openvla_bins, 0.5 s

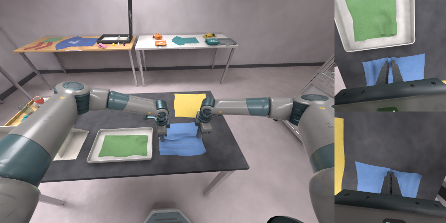R 201 156 786, 0 70 72, 8 71 -69, 2. L -30 170 773, 0 70 71, -8 -71 70, 12. Base. Camera 685, 0 -70 -71

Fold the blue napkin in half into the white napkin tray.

128 128 127 128 128 128 10 128 127 127 128 128 128 100 128 128 128
